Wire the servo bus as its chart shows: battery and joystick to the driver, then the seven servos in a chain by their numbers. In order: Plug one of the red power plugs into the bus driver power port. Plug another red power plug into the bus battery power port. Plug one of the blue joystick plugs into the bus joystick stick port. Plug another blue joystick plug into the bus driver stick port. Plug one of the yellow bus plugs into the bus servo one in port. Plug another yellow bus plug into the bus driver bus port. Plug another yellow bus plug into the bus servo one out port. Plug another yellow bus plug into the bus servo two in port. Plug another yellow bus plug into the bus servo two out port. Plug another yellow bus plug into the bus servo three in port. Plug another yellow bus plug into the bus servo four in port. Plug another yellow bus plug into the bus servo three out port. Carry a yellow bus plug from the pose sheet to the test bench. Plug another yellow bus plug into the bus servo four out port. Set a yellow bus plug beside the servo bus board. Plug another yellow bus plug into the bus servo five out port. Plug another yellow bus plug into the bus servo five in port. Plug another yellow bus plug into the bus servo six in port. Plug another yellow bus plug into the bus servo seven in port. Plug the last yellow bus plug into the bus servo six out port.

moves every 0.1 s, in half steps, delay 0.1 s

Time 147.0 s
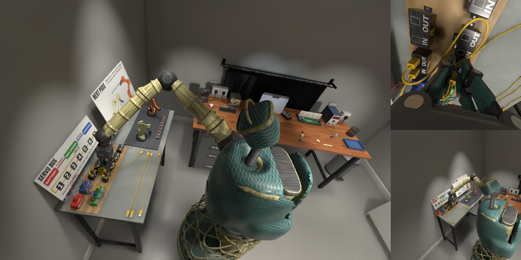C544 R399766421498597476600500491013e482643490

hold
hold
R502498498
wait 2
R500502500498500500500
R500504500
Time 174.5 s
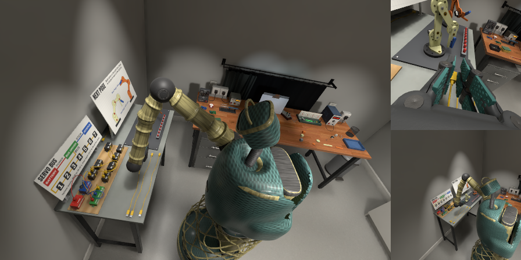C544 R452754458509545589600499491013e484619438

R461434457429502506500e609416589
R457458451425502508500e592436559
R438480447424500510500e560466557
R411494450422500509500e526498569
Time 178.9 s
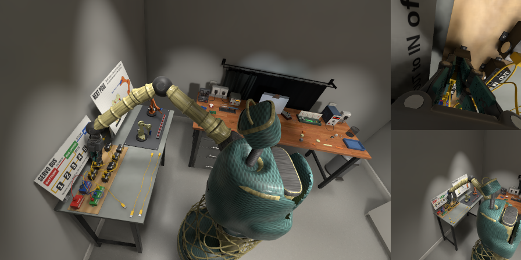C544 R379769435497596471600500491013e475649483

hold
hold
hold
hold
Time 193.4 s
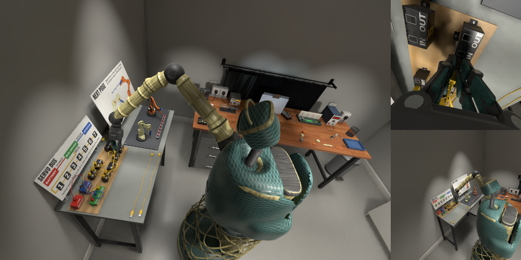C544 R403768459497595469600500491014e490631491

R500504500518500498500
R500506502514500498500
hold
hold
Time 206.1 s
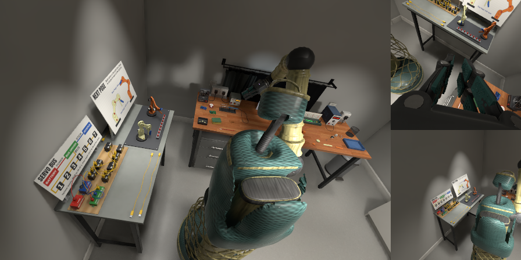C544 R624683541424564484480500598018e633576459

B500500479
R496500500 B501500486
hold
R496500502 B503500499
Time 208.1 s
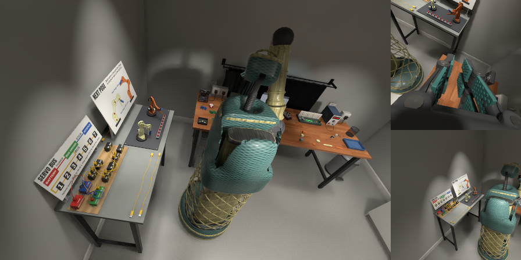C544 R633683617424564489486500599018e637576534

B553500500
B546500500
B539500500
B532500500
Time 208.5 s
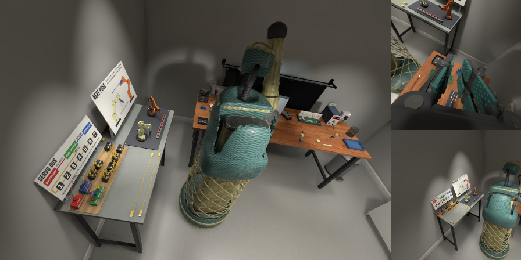C544 R633683641424564489486500599018e636576557

B524500500
B515500500
hold
B501500505
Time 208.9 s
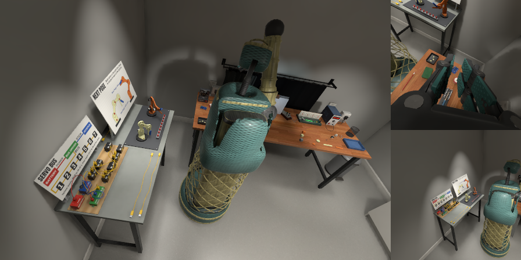C544 R633683651424564489486500599018e636576568

B500500512
B500500520
B499500529
R496500502500498500500 B499500537
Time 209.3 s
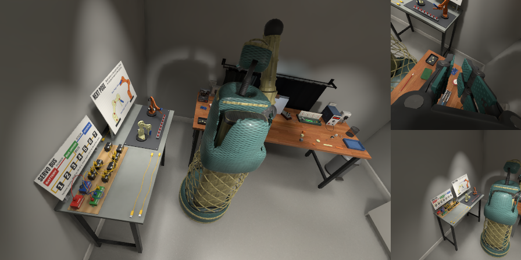C544 R628683652424564487483500599018e634576570

B500500544
B500500551
B500500558
B500500564
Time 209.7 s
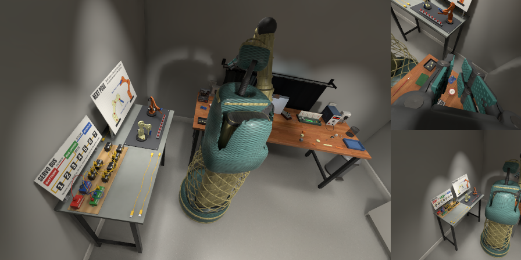C544 R606683655426564477470500595018e623576574

R496498498 B500500569
B500500573
B500500577
B500500580
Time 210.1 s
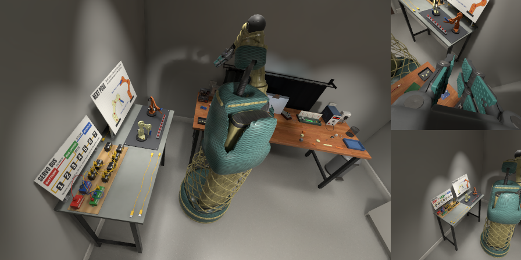C544 R573683653433564463451500587018e606576577

B500500583
B500500584
B500501583
B500501583
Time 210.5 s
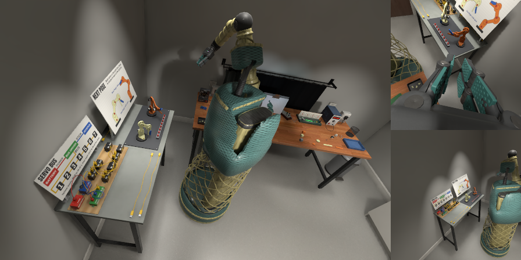C544 R534683642444564447432500573018e585576576

B500501581
B500501580
B500501577
B500501572
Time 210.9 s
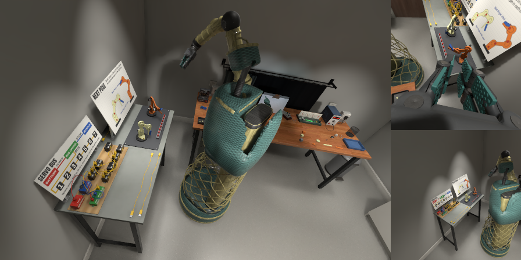C544 R499683622458564435416500554018e564576570

B499501567
B499501562
B500501556
R500500500 B500501549
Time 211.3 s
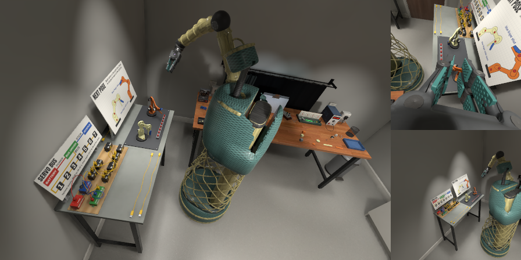C544 R475683598472564428407500536018e549576561

B500501542
R502500502 B500501535
R504498502 B500501527
B499501518
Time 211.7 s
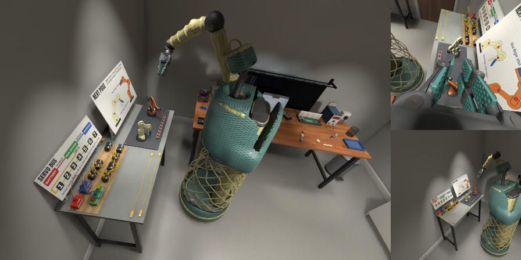C544 R461683581482564425403500523018e540576554

R502500502 B499501509
hold
hold
hold
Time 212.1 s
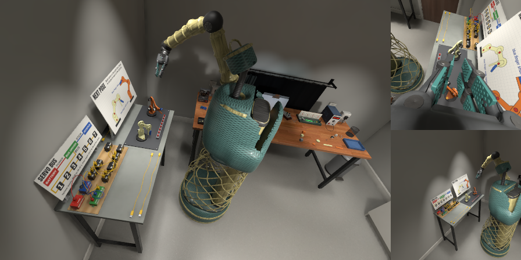C544 R459683577485564424402500520018e538576553

R500498498
hold
hold
hold
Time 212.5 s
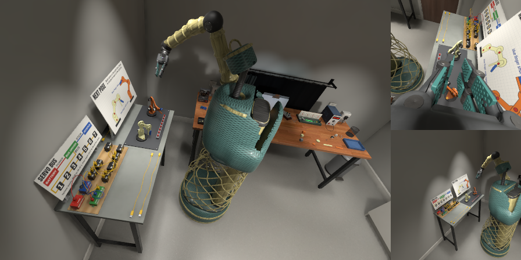C544 R459683577485564424402500520018e538576553

hold
R500500500500500500505 B500500500
hold
hold
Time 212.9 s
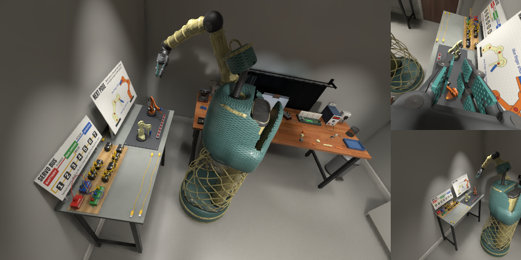C544 R459683577484564424402500520022e538576553

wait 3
R496498502
R487500507498500500500
R469500521492500501500
R448500536488500503500
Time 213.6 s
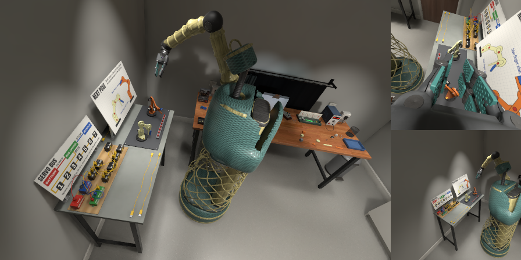C544 R458683578485563424402500520023e537576554

R432508549483500504500e453538577
R424520552481500504500e442550584
R420534551481500504500e437562592
R420550553481500504500e435574595
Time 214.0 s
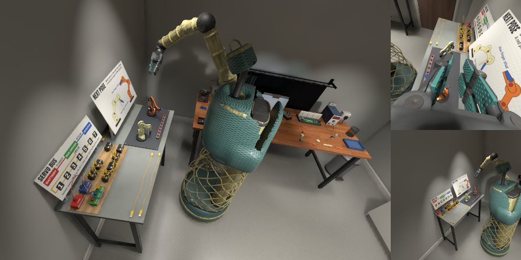C544 R444684587484554418402500519023e528584569

R420564553481500506500e433586595
R420568553481500506500e435596591
R420570553481502504500e438604588
R420568553481502504500e442610582
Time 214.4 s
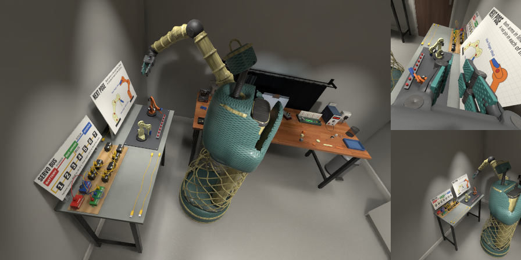C544 R427696599484542411402500518023e513602589

R422568554485502504500e446614570
R420570553490502503500e449620561
R420570551494502503500e450624551
R422568552e453626541
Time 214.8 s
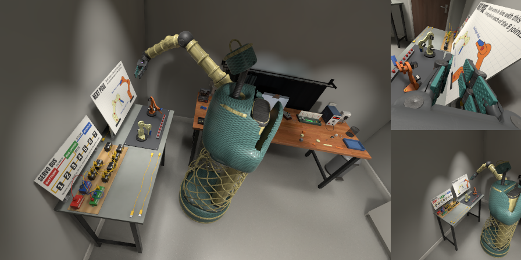C544 R410711611483532407402500518023e501627605

R431568545
R446570534500502500500
R466570520
R483568506
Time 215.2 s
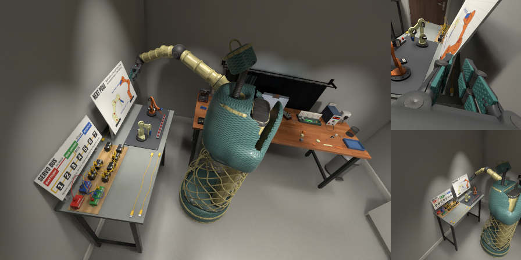C544 R395726621483531406402500518023e492654612

R494566499
R498566498
R500568498
R500570498e490550499
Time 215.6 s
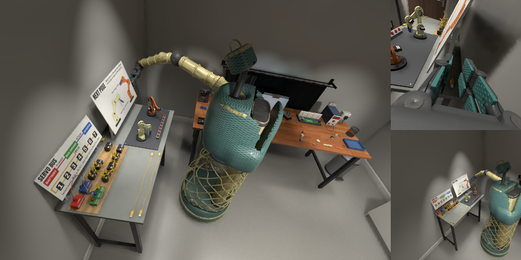C544 R393740622483531407402500518023e490668615

R500566498e490550497
R500564496
R500550498
R502536500
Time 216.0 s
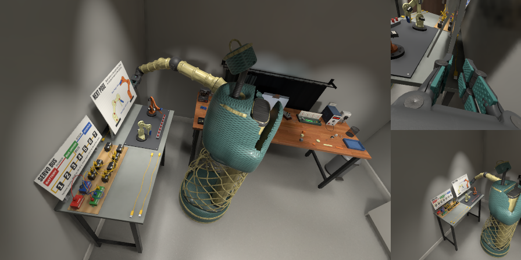C544 R393755622483531407402500518023e488679615

R500518500
R500506498
hold
hold
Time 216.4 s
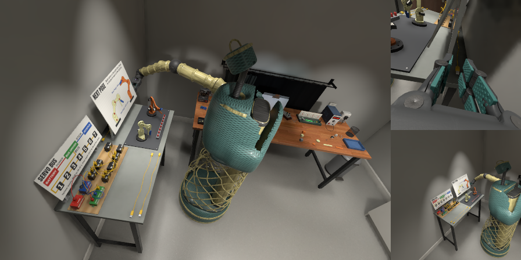C544 R393760622482531407402500518023e488683615

hold
R497504494
R489510487
R480518478
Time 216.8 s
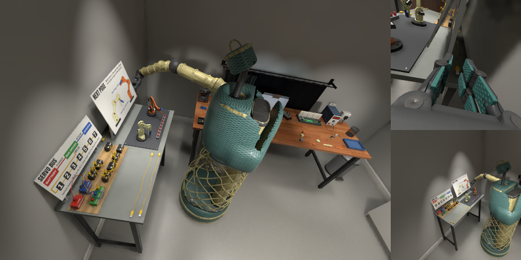C544 R392761622482531407402500519023e488683615

R473524469500502500500
R472526463
R476526461
R484524462
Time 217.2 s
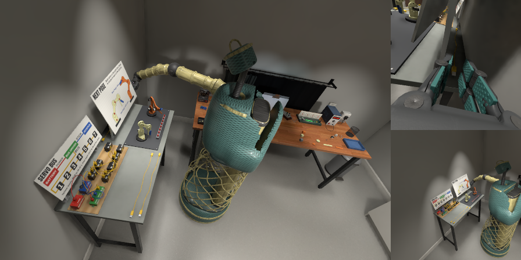C544 R387766615482531407402500519023e486689612

R490522463
R492522463
R494520463
R495514473e490498481
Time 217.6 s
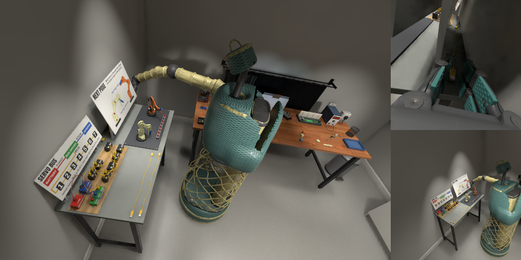C544 R384771607482531407402500519023e484692609

R496506483
R499504492
hold
hold
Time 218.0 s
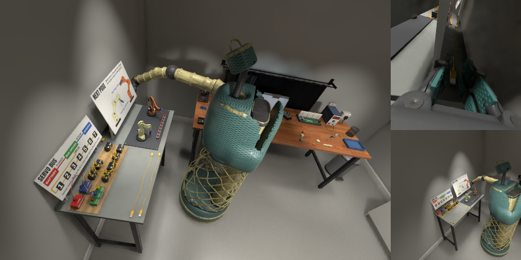C544 R384773604482531407402500519023e483692606

hold
R498500496
R499502494
R497504490
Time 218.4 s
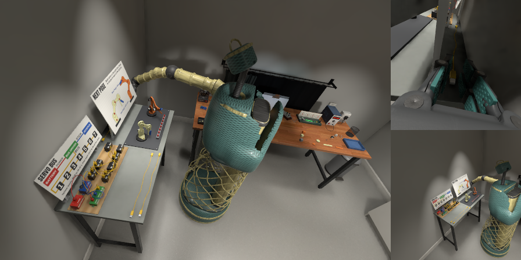C544 R384773604482531407402500519023e483692606

R496506485
R496508481
R496508483
R498506486
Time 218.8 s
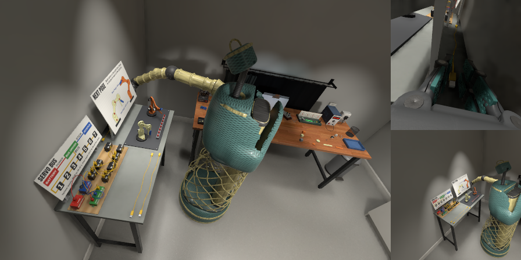C544 R383775601482531407402500519023e482693605

R497506488
R499504490
R499504494
hold
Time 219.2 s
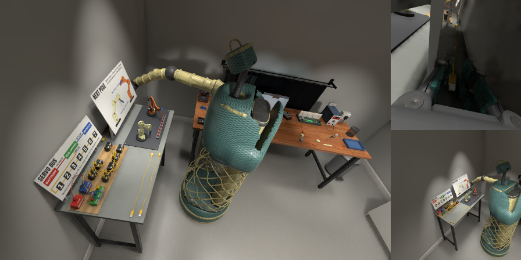C544 R382776598482531407402500519023e482693604

hold
hold
R500498498498500502477
hold
R500500500500500500500
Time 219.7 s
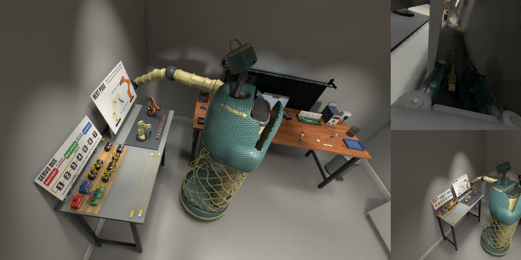C544 R382776598481531407402500519020e482694604

hold
hold
hold
R503494506
R506488519
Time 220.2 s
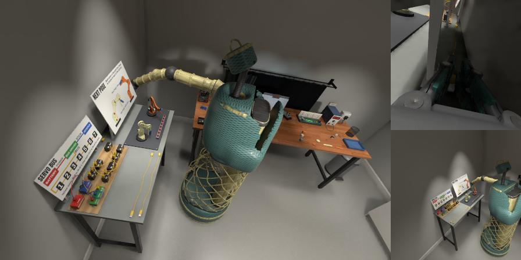C544 R382776598481530407402500519013e482694604

R508476535
R511462549
R514438556
R514416556
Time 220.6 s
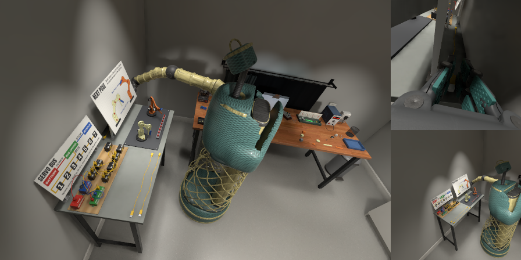C544 R384771605481530407402500520013e483692607

R515394546e514424516
R515382532e513410506
R511372523e516406504
R512372519e518410502
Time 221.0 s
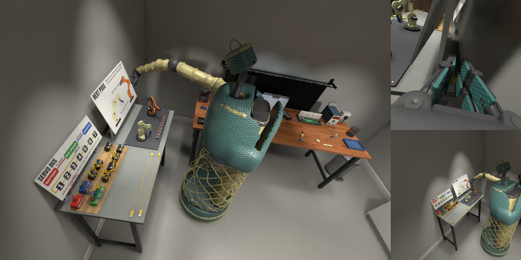C544 R387750615481530407402500520013e487676611

R512374519500502500500e522408500
R512374517500504500500e526408503
R510376515500506500500e528412501
R510384515500506500500e530420497
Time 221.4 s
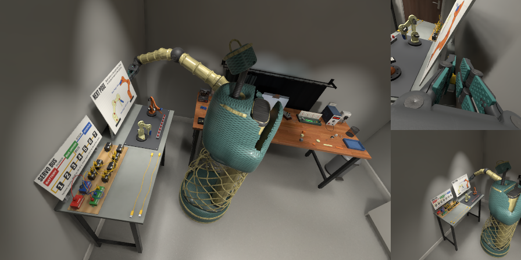C544 R389723620479531407402500522013e492655612

R509398513500510500500e529426495
R507416509500512500500e529430493
R506432505500512500500e527438493
R504444504500514500500e525446493
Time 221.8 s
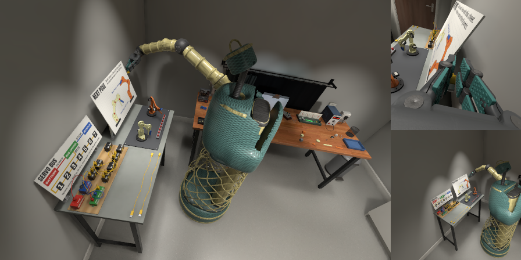C544 R391701623472531409404499529013e498638611

R504452502500514500500e523452491
R504454502500514500500e523452489
R502452502500514500500
R502450502500514500500
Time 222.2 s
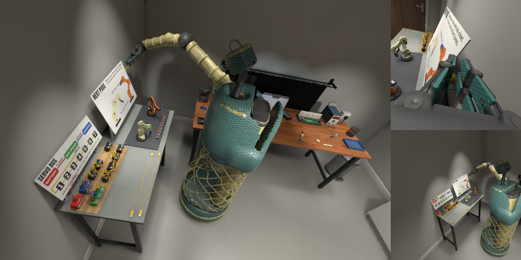C544 R392690624463530412408500539013e503627609

R506446503500514500500
R510436501500514500500
R516424500500514500500e537436474
R522414498502514500500e542432468
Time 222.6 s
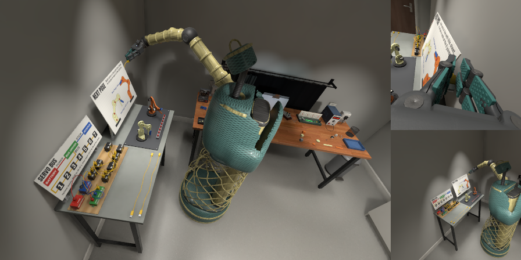C544 R393679624454530416412500548013e510617607

R531408495502514500500e552428470
R537406494500514500500e558426468
R547406495500514498500e562424465
R551406494500514498500e567426461
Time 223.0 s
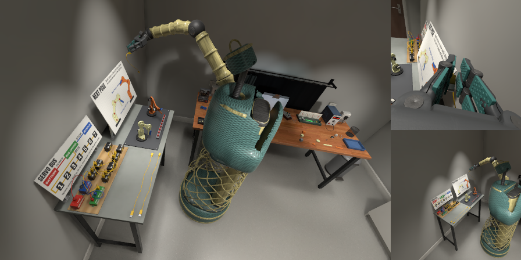C544 R399660624445530422418499557013e520601600

R554402488500514500500e571428458
R556400488500514500500e574432454
R558404488500512500500e572438454
R555412490500512500500e568446453
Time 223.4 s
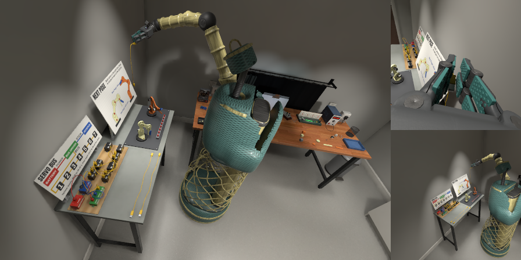C544 R411639622437530429425500566013e536585591

R553424490500512500500e565454455
R551434490500510500500e561460459
R547446491500508500500
R541456493500506498500
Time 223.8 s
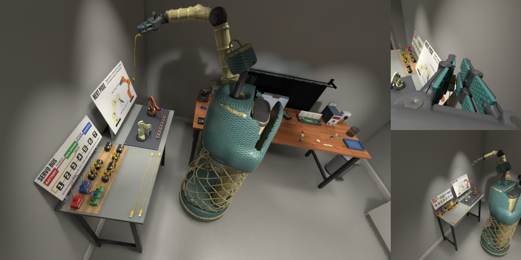C544 R423622620431530435431500573013e550575581

R533472494
R525480495
R517490496
R510496499
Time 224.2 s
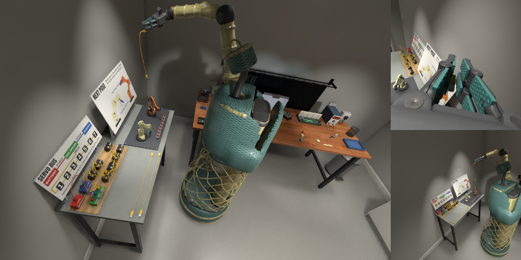C544 R430615619429531437434500575013e558570577

hold
hold
hold
hold
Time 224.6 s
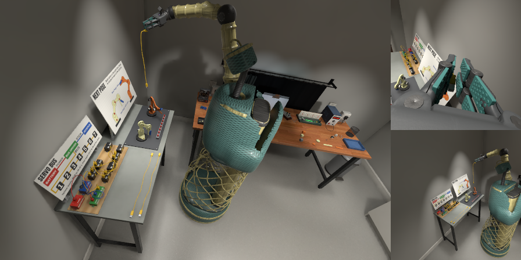C544 R432615619429531437433500575013e559570577

R500498498
hold
hold
hold
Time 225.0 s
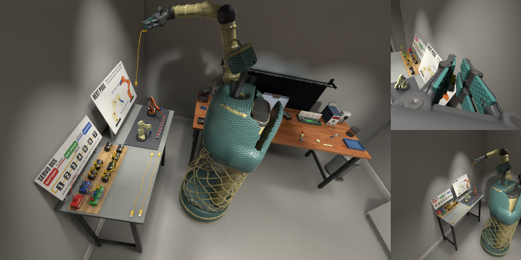C544 R431615619429531437433500575013e559570577

hold
hold
hold
hold
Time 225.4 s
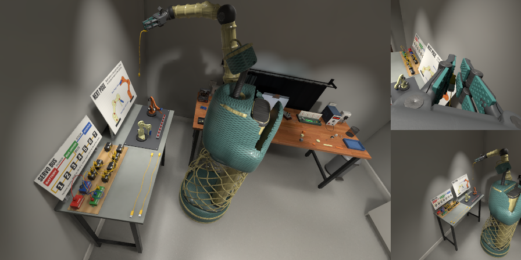C544 R431615619429531437433500575013e559570577

hold
hold
hold
hold
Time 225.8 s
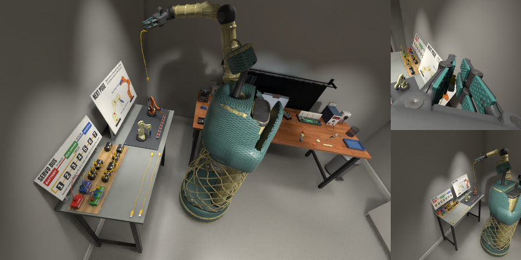C544 R431615619429531437433500575013e559570577

hold
hold
hold
hold
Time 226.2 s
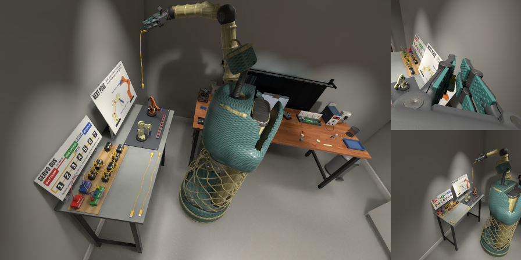C544 R431615619429531437433500575013e559570577

hold
hold
B499500505
B496500514
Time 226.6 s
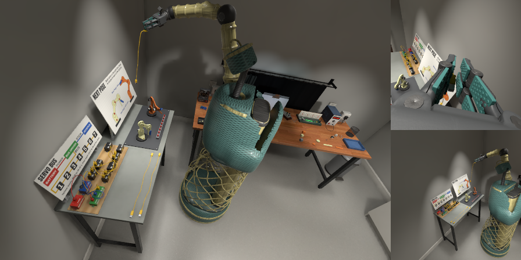C544 R431615619429531437433500575013e559570577

B493500525
R499498494 B491500536
R499498492 B488499546
B485499556
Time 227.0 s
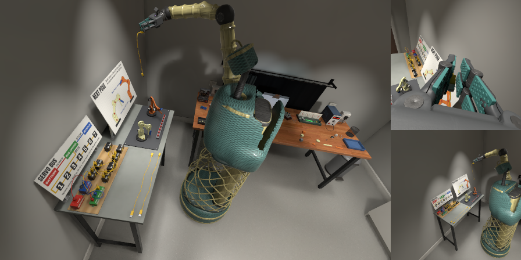C544 R426615607434531432428500570013e556570573

B483499562
R500498496 B482499569
B480499575
B479498578
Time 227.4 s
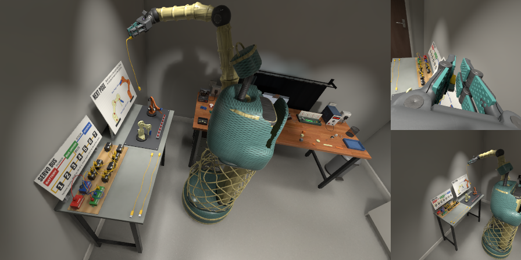C544 R414615571447531421417500556013e548570562

R500498496500500502500 B479498580
R502498498 B478498579
B479498577
B480499575
